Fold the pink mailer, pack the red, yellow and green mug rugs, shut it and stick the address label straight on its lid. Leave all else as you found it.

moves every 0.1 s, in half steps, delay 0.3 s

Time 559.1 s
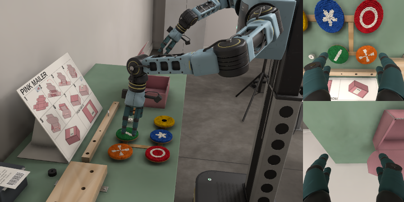C526 R521618667443582508486500401111t519434631i519566631m481566631r481434631e614553704 L487638498490599502486500401112t518566631i519434631m481434631r481566631e559563464

L594546446t500488503i500519504m500519504r500481504
L556572469499502496500t500502499i500497499m500498499r500502499
L524564486
L509538496
hold
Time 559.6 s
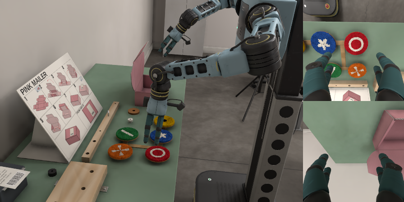C526 R522618667443582508486500401111t519434631i519566631m481566631r481434631e614553704 L508641486491600501486500401098t518559633i519444634m481443634r481557634e576557454

hold
L504498499
hold
L500510500t500495500i500505500m500504500r500496500
L502532500
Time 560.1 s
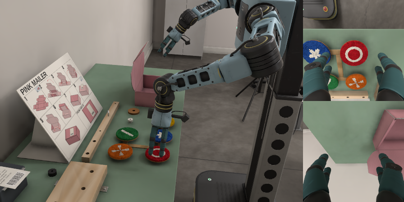C526 R521618667443582508486500401111t519434631i519566631m481566631r481434631e614553704 L511649484493600501485500401111t518564631i519437631m481437632r481563632e576559454

L503550497t500495500
L503556497t500495500i500504500m500504500r500496500
L502546500t500495500i500504500m500504500
Lt500495500i500504500r500497500
L502510500t500495500i500504500m500503500r500497500
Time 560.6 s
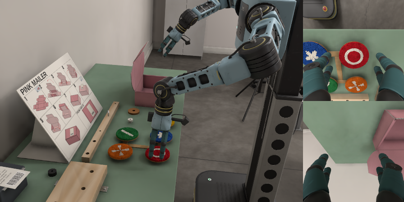C526 R521618667443582508486500401111t519434631i519566631m481566631r481434631e614553704 L511654484493600501485500401102t518559631i519441631m481440632r481560632e575560455

Lt500495500i500504500m500503500r500497500
Lt500495500i500504500m500503500r500497500
Lt500495500i500504500m500503500r500497500
Lt500495500i500504500m500503500r500497500
Lt500495500i500504500m500503500
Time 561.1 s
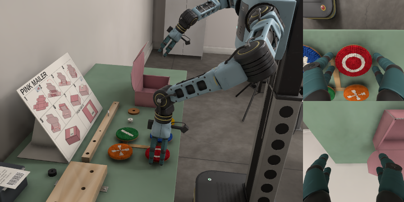C526 R521618667443582508486500401111t519434631i519566631m481566631r481434631e614553704 L511660484493600501485500401088t518551631i519447631m481445632r481555632e573563456

Lt500495500i500504500m500503500r500497500
Lt500499500i500504500m500503500
Lt500501500i500499500m500499500r500497500
Lr500497500
hold
Lr500497500
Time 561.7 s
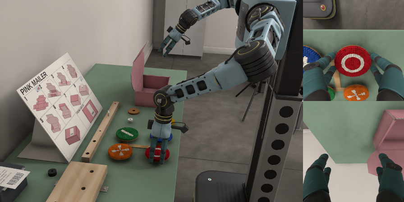C526 R521618667443582508486500401111t519434631i519566631m481566631r481434631e614553704 L511660484493600501485500401078t518546631i519452631m481449632r481551632e573563456

Lm500499500r500497500
hold
Lr500497500
Lt500496500i500505500m500504500r500496500
Lt500490500i500515501m500515501r500486500
Lt500484499i500525499m500525500r500477498
Lt500484499i500526499m500525500r500475498
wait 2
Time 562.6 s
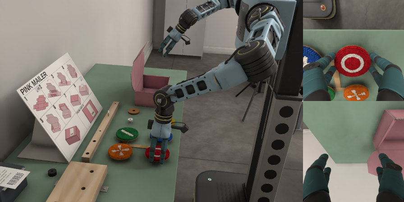C526 R521618667443582508486500401111t519434631i519566631m481566631r481434631e614553704 L511660484493600501485500401074t519543631i519453632m481450632r481545631e573563456

L502460500
L502422502
L503382512
L503370530
L500396572
L498436615
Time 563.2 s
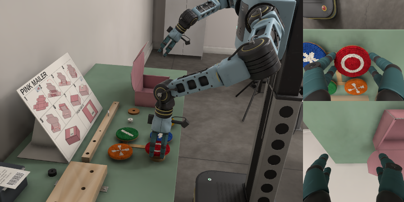C526 R521618667443582508486500401111t519434631i519566631m481566631r481434631e614553704 L511652484492600501485500401072t519542631i519453632m481450632r481545631e575561455

L497472646e433526530
L495488659e416532544
L498494662
L498496662
L500498662502500502500
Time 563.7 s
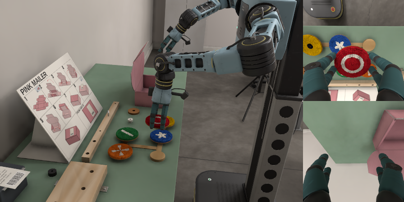C526 R521618667443582508486500401111t519434631i519566631m481566631r481434631e614553704 L511636507493600500486499401072t519542631i519453632m481450632r481545631e569560457

L498498662
L498498662e413536604
L498498662e418530615
L500498662e428528625
L500498662e439524635
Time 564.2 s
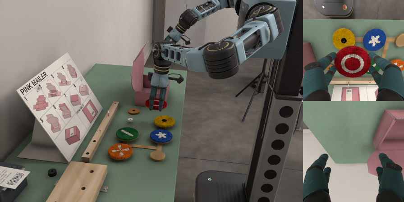C526 R521618667443582508486500401111t519434631i519566631m481566631r481434631e614553704 L510635539493600501486499401072t519542631i519453632m481450632r481545631e553567470

L500500660e450518641
L498500661
L498498661503500503500
L498498661
L499506656
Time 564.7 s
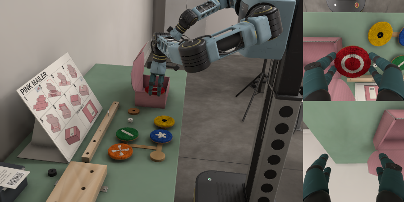C526 R521618667443582508486500401111t519434631i519566631m481566631r481434631e614553704 L509636573493600500486499401072t519542631i519453632m481450632r481545631e538573497

L500518644
L501550602
L501582557
L501604520
L500608502
